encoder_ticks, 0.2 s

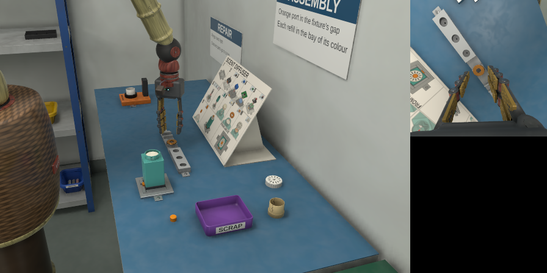R joints -31 33 39 81 -1 27 -37, 527 295 84, -1 -1 -100, -93 36 0, 47. Torso joints 365. Base. Camera 505 -951 670, 10 89 -45, 99 -11 1
1698,2426,2488,2970,2039,2359,1623,47,365,0,0,2048

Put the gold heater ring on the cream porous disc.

1695,2447,2492,2955,2043,2342,1610,47,366,0,0,2048
